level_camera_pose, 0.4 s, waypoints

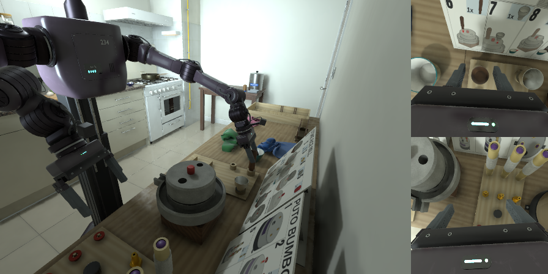R -237 314 355, 48 86 -13, -26 0 -97, 110. L 224 430 730, 39 90 -19, -45 0 -89, 58. Base. Camera 537, 0 42 91, 100 -1 0
R441578339548586487474500403110 L556607432539590481455500411058 B500500500

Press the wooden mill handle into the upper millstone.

L556607432539590480455500411019
